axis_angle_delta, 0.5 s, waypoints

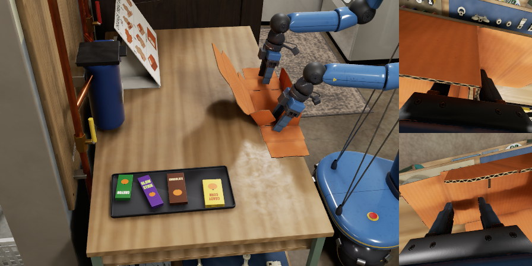R 543 -164 808, 18 9 -98, 1 100 9, 52. L 563 110 800, 47 -1 -88, 1 100 0, 52. Base. Camera 992 1334 1822, -10 -76 -65, -99 12 1

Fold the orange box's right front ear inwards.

right position: -7.7 -5.8 -0.3; rotation: 0.57 0.78 -0.24 0.3
left position: -0.2 0.1 -1.2; rotation: 0.06 -0.99 0.15 0.7
base: 0.0 0.0 0.0
